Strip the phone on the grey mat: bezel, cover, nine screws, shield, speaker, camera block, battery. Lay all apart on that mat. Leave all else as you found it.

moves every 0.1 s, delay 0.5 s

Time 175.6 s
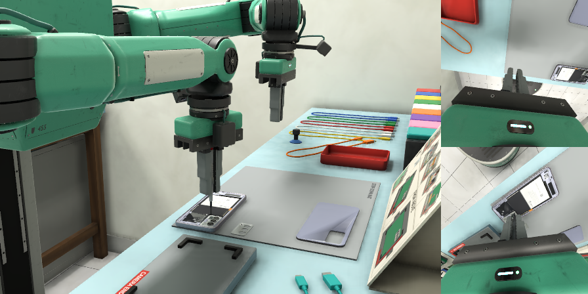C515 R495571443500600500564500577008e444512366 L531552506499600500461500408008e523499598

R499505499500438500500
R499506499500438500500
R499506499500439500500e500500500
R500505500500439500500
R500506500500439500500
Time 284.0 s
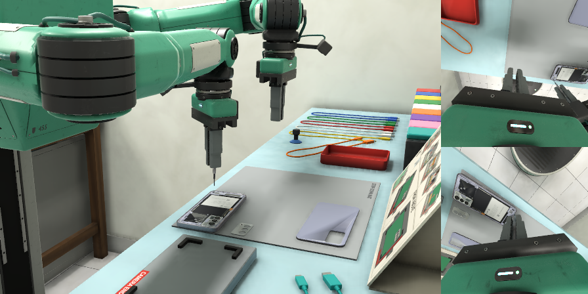C515 R497568472500600500471500596008e463513385 L531552506500600500461500408008e523497598

R500499500500561500500
R500499500500557500500e500499500
R500499500500536500500 Le500502499
R499499500500514500500e500499500
hold
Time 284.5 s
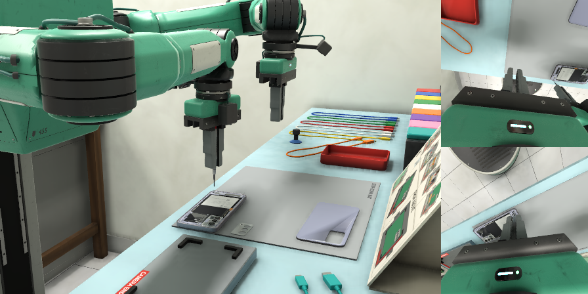C515 R497568472500600500571500570008e464514386 L531552506499600500461500408008e523498598

hold
hold
hold
hold
hold
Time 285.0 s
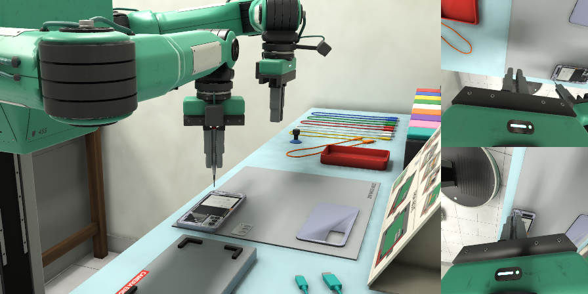C515 R497569472500600500600500502008e464514386 L531553506499600500461500408008e523498598

R500502499500501500500
R501505499
R500506499
R499506499
R497513499
R497520498
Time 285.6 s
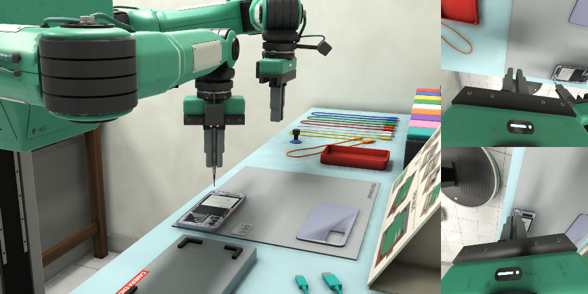C515 R497568472500600500600500502008e464513386 L531552506499600500461500408008e523498598

R497522498500500500500
R497522498500496501500
R497522498500476502500
R497522498500453502500
R497522498499441502500
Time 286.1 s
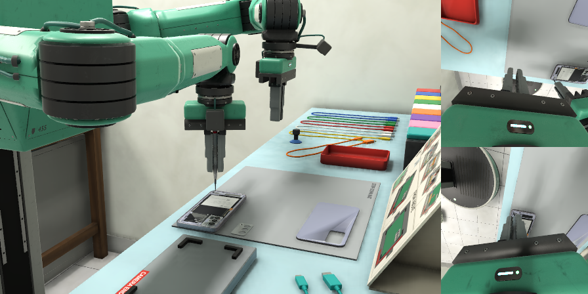C515 R497571472501600500600499501008e464515386 L530552506500600500461500408008e523497598

R497522498499438502500
R497522497499438501500
R497522497499438501500
R497522497499438501500e500506501
R498522497499438501500e500503500
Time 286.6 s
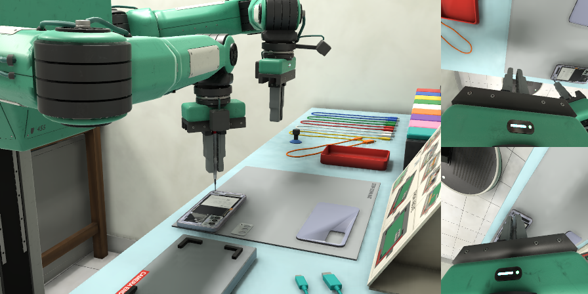C515 R497571472501600501590498543008e463515385 L530552506500600500461500408008e523498597

R498522497499438501500e500507501
R498522497499439501500e500510501
R498522497499438501500e501507502
R498521497499438501500
R499519498498438501500
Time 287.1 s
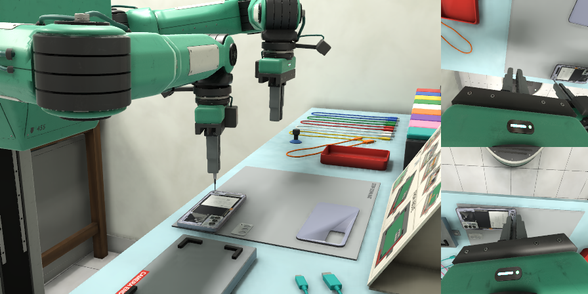C515 R497571472501600500504499600008e463513385 L530552506500600500461500408008e523498597

R499516498498438501500
R499514499499439501500
R500511499499439501500
R500508500499438501500
R500506500500438500500e501501501
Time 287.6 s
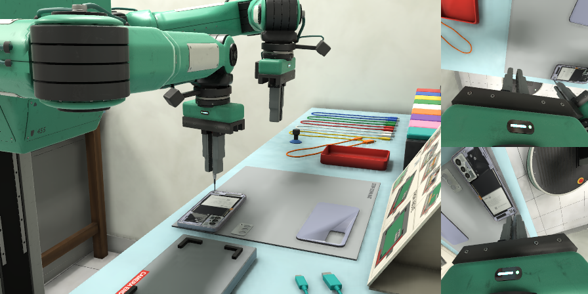C515 R497571471501600501413501550008e463511385 L530552506500600500461500408008e523499597

R500506500500439500500
R499506500500439499500
R499506500500438499500
R499506500500438500500
R499506500500439501500
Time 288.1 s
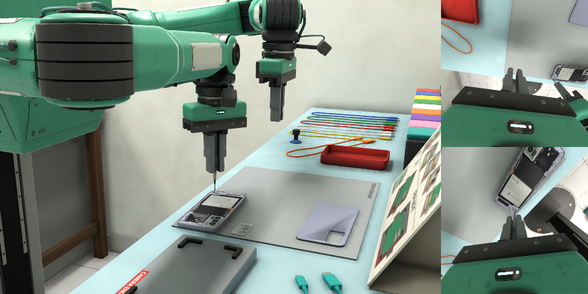C515 R497571471500600499416499446008e464510386 L531552506499600500461500408008e523498597

R499506500499439500500
R498506500499438500500
R498506500500442500500
R499506500500463500500
R499506499500485500500
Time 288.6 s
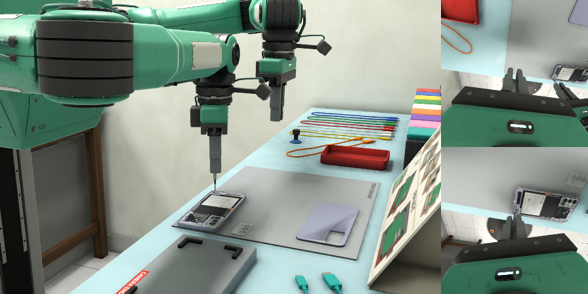C515 R498571471500600500508500400008e464509385 L531552506499600500461500408008e523497598

hold
hold
R499500500
R499495500500504500500
R500494500500524500500
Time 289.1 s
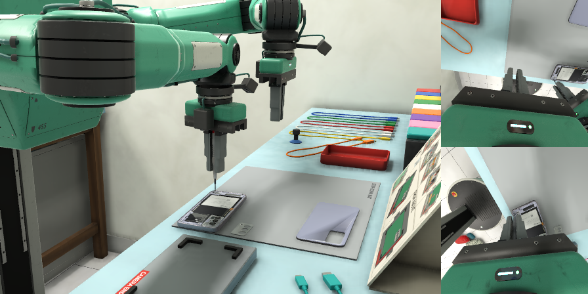C515 R497571472500600500581500442008e464509386 L531552506500600500461500408008e523497598

R499495499500546500500
R499498499500558500500
R499499499500560500500
R499498499500560500500
R499498499501560500500
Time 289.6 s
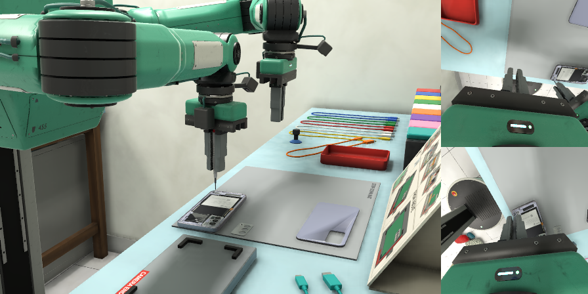C515 R498570472500600500579500438008e464509386 L531553506499600500461500408008e523497598

R498498499501561500500e499499499
R498499499500561500500
R498499500500561500500
R498499500500561500500
R499498499500561500500
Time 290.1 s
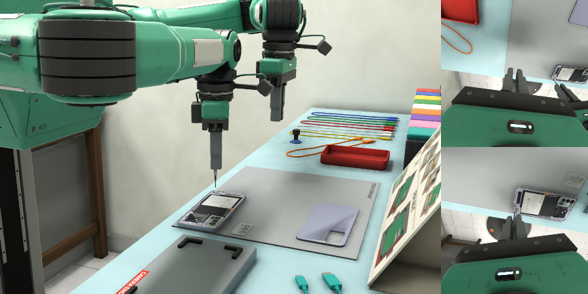C515 R498569471500600500488500401008e464509386 L531552506499600500461500408008e523497598

R498499499500560500500e500497501
R498500500500560500500
R498499500500561499500
R499498500500561499500
R498499500500561500500
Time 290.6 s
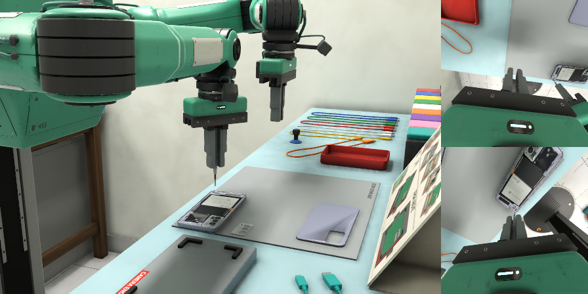C515 R497568471500600500406500465008e464509386 L531552506499600500461500408008e523497598

R498500501500560500500
R499500501500560500500
R499500500500561500500
R499499500500561500500
R499499500500561500500
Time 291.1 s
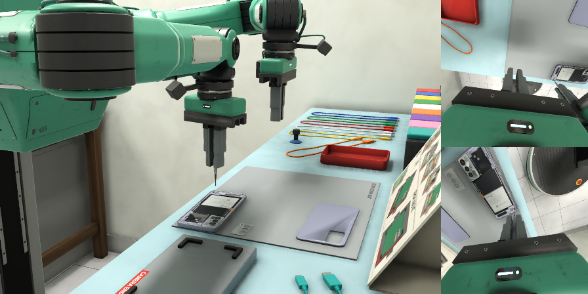C515 R497568471500600500426500567008e463507386 L531552506499600500461500408008e523498598

R499499501500561500500
R499499500500561500500
R499499500500560500500
R500499500500560499500
R500500500500557499500
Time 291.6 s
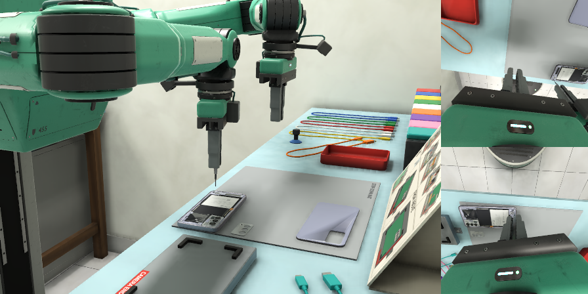C515 R497568472499600500525500597008e464508386 L531552506499600500461500408008e523498598

R499500500500537500500
hold
hold
R499499499500500500500
hold
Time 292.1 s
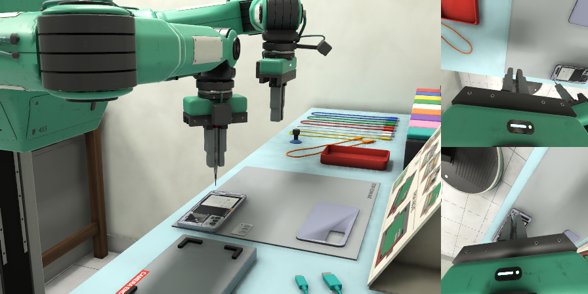C515 R497568472500600500597500523008e464508386 L531552506499600500461500408008e523498598

hold
R499499500
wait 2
R498502500
R498505500
R498506500
R499505500
R498505499
R498505499500497500500
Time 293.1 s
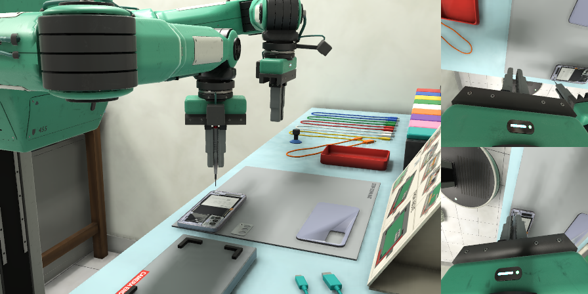C515 R498568472500600500600500501008e464508386 L531552506499600500461500408008e523498598

R498506499500477500500
R498506499500454500500
R498506499500441500500
R498506499500439500500
R498506499500439500500
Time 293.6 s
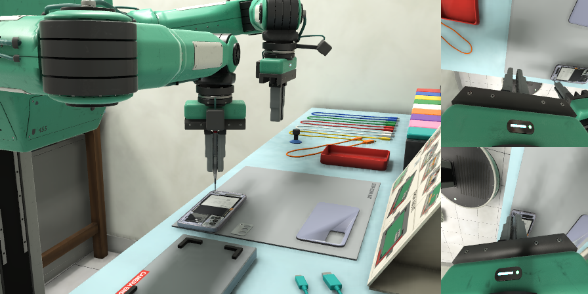C515 R497571472500600500600500502008e464509386 L531552506499600500461500408008e523498598

R498506499500438500500
R499506499500438500500e499501498
R499506499500439500500
R499506499500439500500
R499506499500438500500
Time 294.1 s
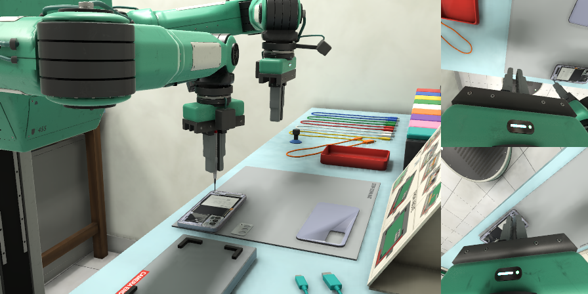C515 R497571472500600500579500561008e464510386 L531552506500600500461500408008e523498598

R499506499500438500500
R499506499501439500500
R500506500501439500500
R500506500500438500500
R499506500500438500500
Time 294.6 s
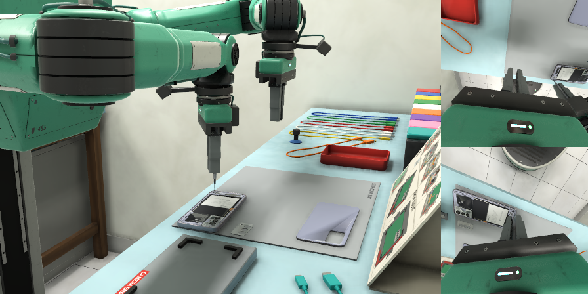C515 R497571472500600500483500599008e464509386 L531552506500600500461500408008e523497598

R499506500501439500500e499501499
R499506500501439500500
R499506501500438500500
R499506501500438501500
R499506501500439501500
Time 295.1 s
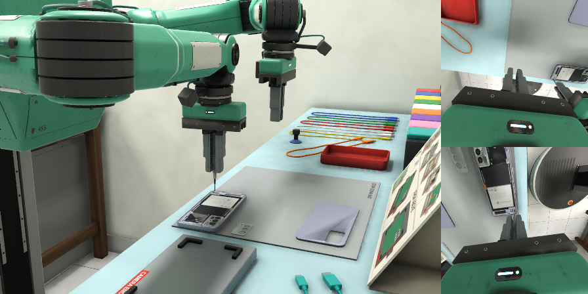C515 R497571471500600499402500520008e464509386 L531552506500600500461500408008e523497598

R498506501500439501500
R498506501500438500500
R498506501500438500500
R498506500500439501500
R498506500500439501500
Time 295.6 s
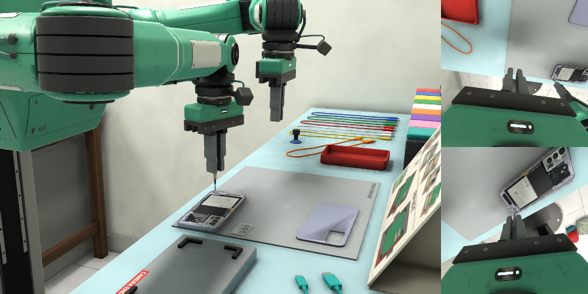C515 R498571471501600499437500422008e464508386 L531552506500600500461500408008e523497598

R498506500500443501500e500502500
R498506500500462500500
hold
hold
hold
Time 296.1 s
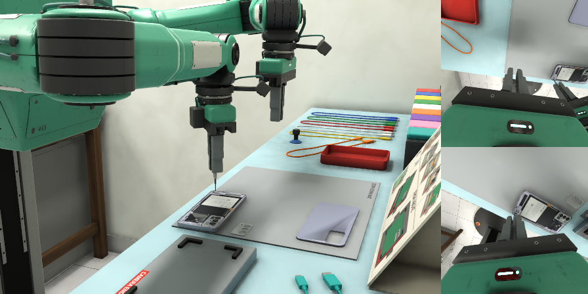C515 R498571472501600500539500408008e464509386 L531552506500600500461500408008e523497598

R498500500
R499495500500504501500
R499495500500524500500
R499495499500546500500
R498497499500557500500
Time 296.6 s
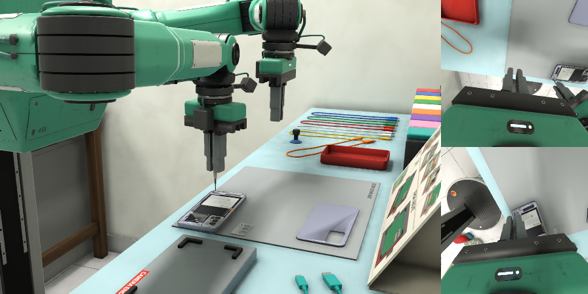C515 R497571472501600500581500442008e464508386 L531552506500600500461500408008e523498598

R499498499500560500500
R499499499500560500500e500497500
R499498499501560500500
R499498499501561500500
R498498499500561500500
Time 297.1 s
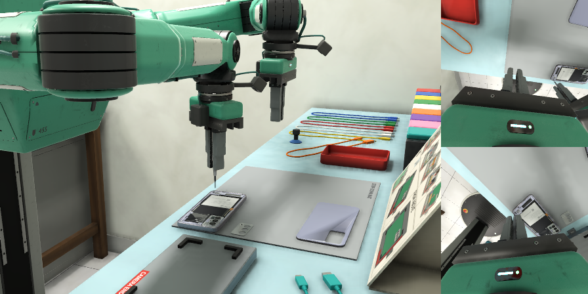C515 R498569472500600500558500419008e464508386 L531552506499600500461500408008e523498598

R499498499500561500500
R499498499500560500500e500495501
R498499499500560500500
R498499500500561500500
R498499500500561499500
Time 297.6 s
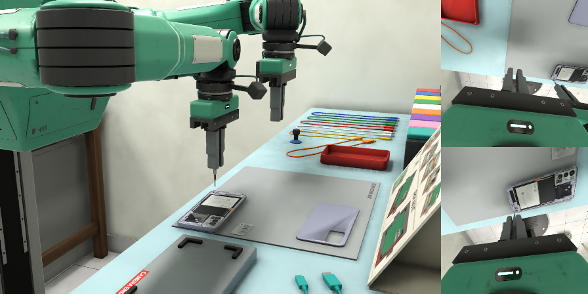C515 R498569472500600500456500410008e464507386 L531552506499600500461500408008e523498598

R498499500500561499500
R498499500500560500500
R499499500501560500500
R499500500501561500500
R499500500500561500500e500497500
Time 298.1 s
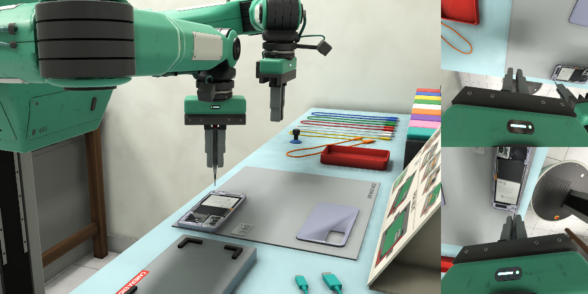C515 R497568471499600500400499509008e464505386 L531552506499600500461500408008e523498598

R498499501500560500500
R499499501500560500500
R499500500500561500500
R499499500500561500500e501497502
R499499500500561500500
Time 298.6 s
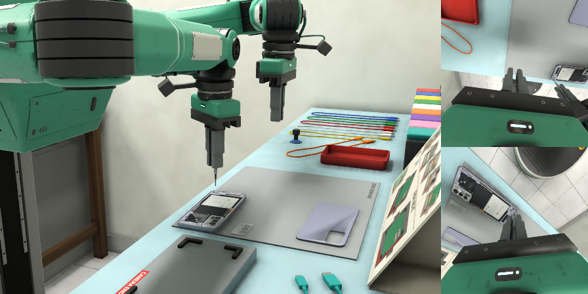C515 R497568471499600500461499592008e463505386 L531552506499600500461500408008e523498598

R499499500500560500500
R499500500500560500500e500495501
R500499500500557500500
R499499500500537500500
hold
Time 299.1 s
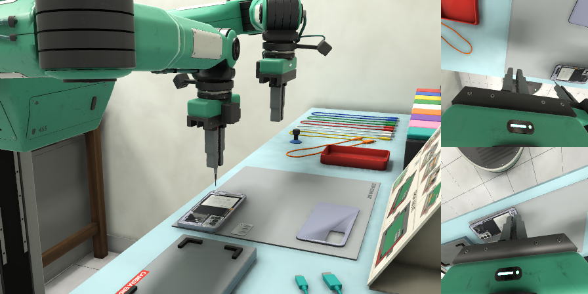C515 R497568472500600500564500577008e464503386 L531552506499600500461500408008e523498598

R499499500500502500500
R499499499
hold
hold
hold
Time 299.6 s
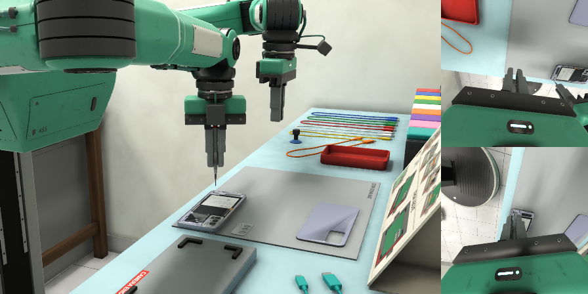C515 R497568472500600500600500502008e464500387 L531552506499600500461500408008e523498598

R499502500
R498505499
R498506499
R499505499
R499505500
R498506500500497500500
R498506500501477500500
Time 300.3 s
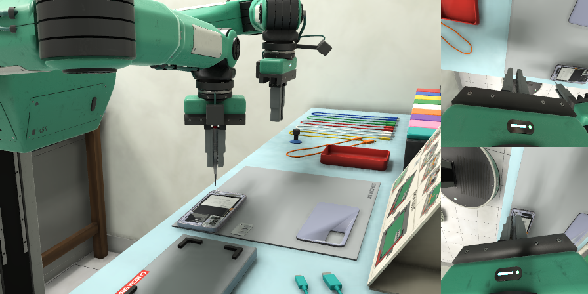C515 R497569472500600500600500502008e464501387 L531552506499600500461500408008e523498598

R498506499501454500500
R498506499500441500500
R498506500500439500500
R498506499499439500500e501504501
R498506499500438500500e500503500
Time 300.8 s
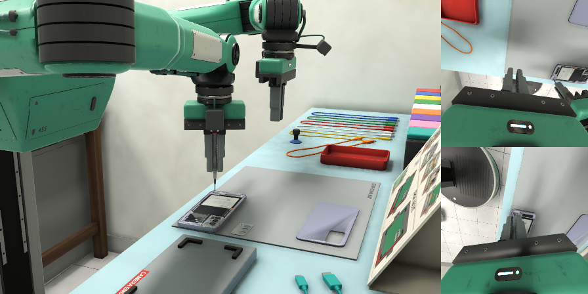C515 R497571472500600500600500503008e464502387 L531552506500600500461500408008e523498598

R498506499500438501500
R498506499500439501500
R498506499500439500500
R498506499500438500500
R498506499499438500500
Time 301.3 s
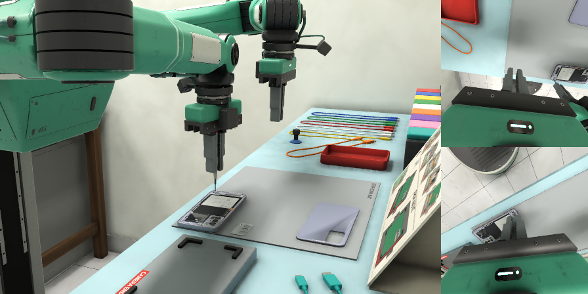C515 R497571472500600500556500583008e464503386 L531552506500600500461500408008e523498598

R498506499499439501500e501505501
R498506499500439501500e500504499
R498506498500438501500e500503500
R498506498500438500500
R498506499499439500500
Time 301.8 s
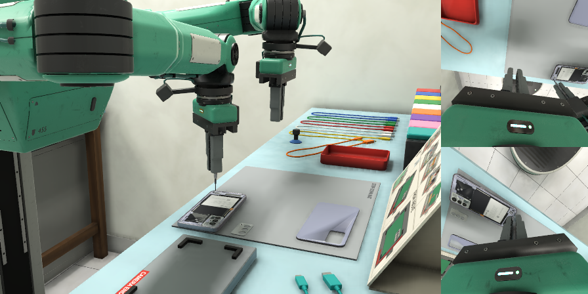C515 R497571471501600500452500588008e463504386 L531552506500600500461500408008e523498598

R499506499499439501500
R499506499499439501500
R499506499499439500500
R499506499499438500500e501503501
R499506499499438500500e501503501
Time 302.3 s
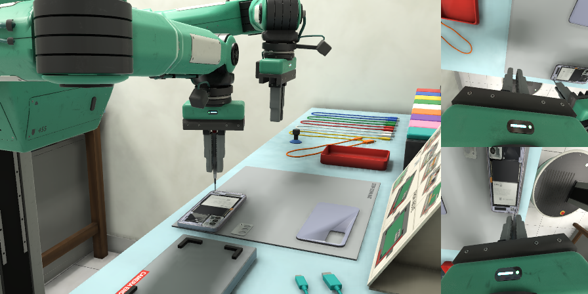C515 R497571471501600500400501498008e463505385 L531553506499600500461500408008e523498598

R499506499499439500500e501504501
R499506499499439500500e500504499
R499506499499439500500e501505501
R499506499499438500500e500504499
R498506499500442500500e500503500
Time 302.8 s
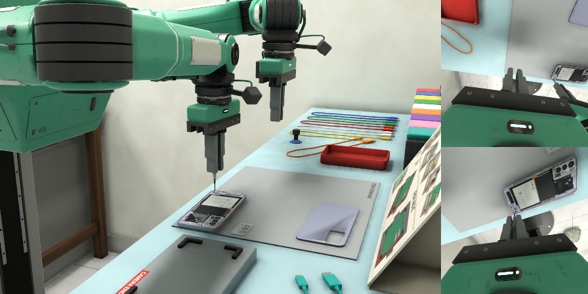C515 R497570471501600500455500411008e463506386 L531552506500600500461500408008e523498598

R498506499500463500500e500504500
R499506499499485500500
hold
hold
R499501499
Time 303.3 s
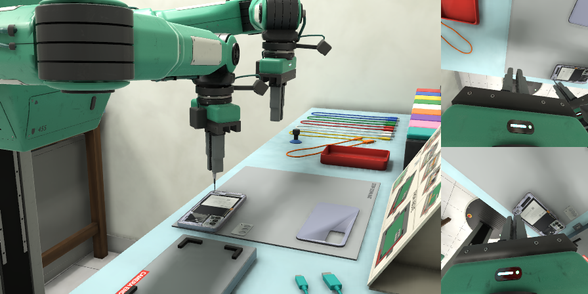C515 R497570472500600500558500419008e464506386 L531552506500600500461500408008e523498598

R499496500500504500500
R499495500500523500500
R499495500500545500500
R499497499500556500500
R499498499501559500500
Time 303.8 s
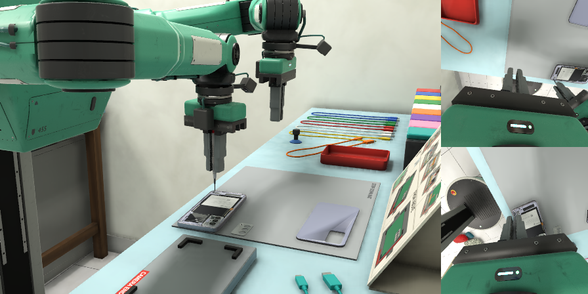C515 R497570472500600500581500442008e464506386 L531552506500600500461500408008e523498598

R499498499501559500500e499497499
R499498499500559500500
R499498499500559500500
R498499499500559500500
R498498499500559500500e499496499
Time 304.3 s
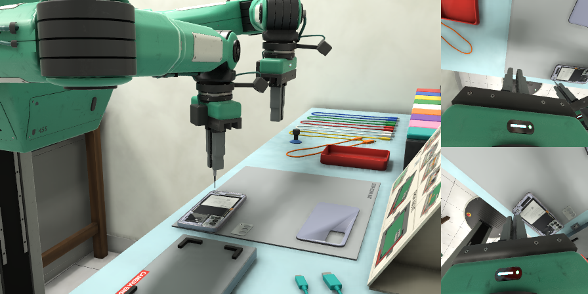C515 R497569472500600500550500414008e464505386 L531552506499600500461500408008e523498598

R499498499500559500500
R499499500500559499500
R498499500500559499500
R498499500500558500500e500495501
R498499500501559500500
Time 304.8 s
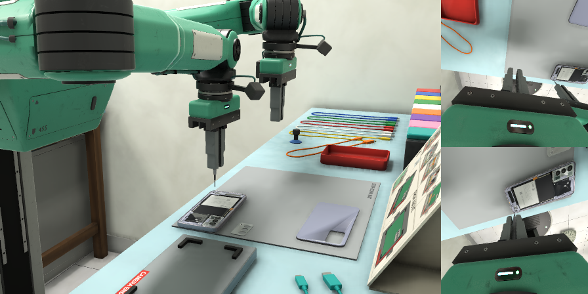C515 R497569471500600500441500420008e463503386 L531552506499600500461500408008e523498598

R498499500501559500500
R498499499500555500500
R499499499500535500500
R499500500500514500500
hold
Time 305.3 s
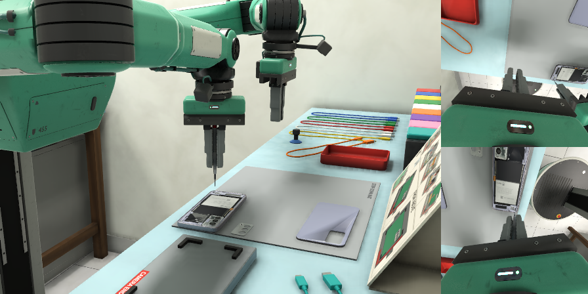C515 R497568471500600500401500512008e463501386 L531552506499600500461500408008e523498598

hold
hold
hold
hold
R499501500
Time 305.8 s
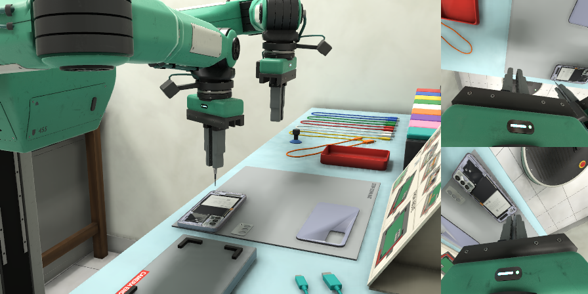C515 R497568471500600500435500576008e463500386 L531552506499600500461500408008e523498598

R499504500
R498505500
R498505499
R498505499
R499505499500497500500
R499505499500476500500
R499505499500453500500e500504499
R499504499500440500500e500504499
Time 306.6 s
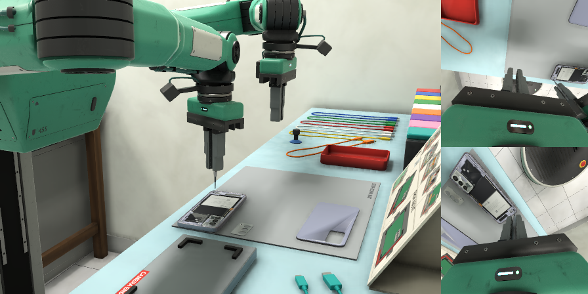C515 R497570471499600500435500576008e463501386 L531552506499600500461500408008e523498598

R499504499499437500500e501503501
R499503499499437500500
R499503499500437500500
R499503500500437500500
R499503500500437500500
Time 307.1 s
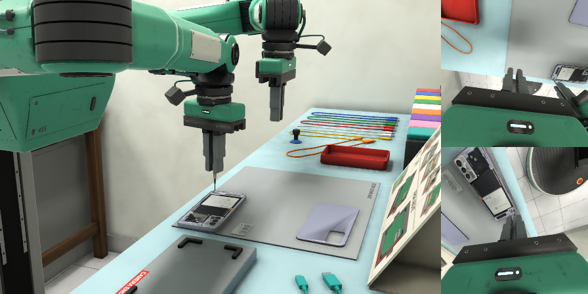C515 R497570471500600500414500551008e463501386 L531552506500600500461500408008e523498598

R499503500499437500500
R499503500499437500500e501503501
R499503500499437500500
R498502500500439501500
R498499500500449501500
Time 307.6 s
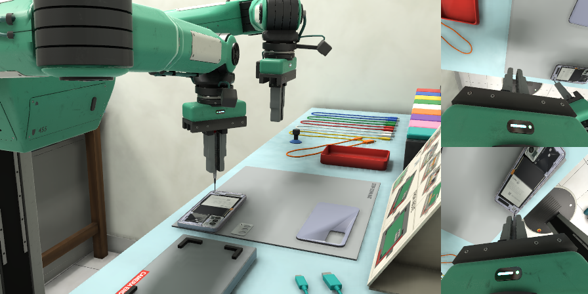C515 R497570471501600500416501445008e463503386 L531552506499600500461500408008e523498598

R499496500500461500500
R499495500500478500500
hold
hold
hold
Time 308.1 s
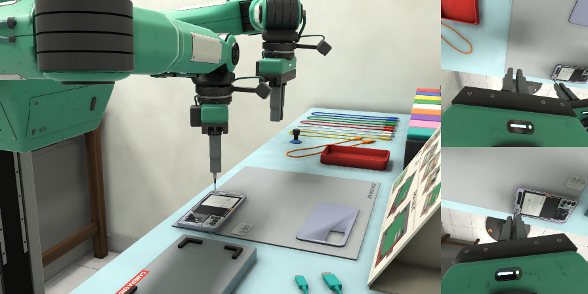C515 R498570471501600500512500401008e463504386 L531552506500600500461500408008e523498598

R499499499500523500500e500495501
R499499499500546500500
R499498499500557500500
R498498499500557500500
R498497499500557500500
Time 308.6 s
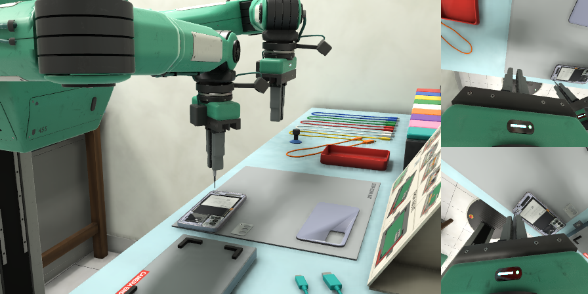C515 R497569472500600500546500411008e463504386 L531552506499600500461500408008e523498598

R498497499500558500500
R499497499500558500500
R499498499500558500500e500494501
R498499500500558499500
R498499500500558499500
